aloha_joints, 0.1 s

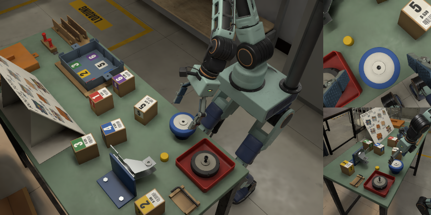R joints 90 31 118 138 -57 54 -102, 396 24 116, 37 -11 -92, -29 -96 0, 118. Torso joints 272. Base. Camera 943 583 1025, -41 -52 -75, -79 61 1
[1.566, 0.539, 2.054, 2.400, -0.990, 0.947, -1.781, 0.85, 0.272, 0.000, 0.000, 0.000]

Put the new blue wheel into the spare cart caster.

[1.525, 0.488, 1.964, 2.444, -1.035, 0.849, -1.734, 0.85, 0.272, 0.000, 0.000, 0.000]
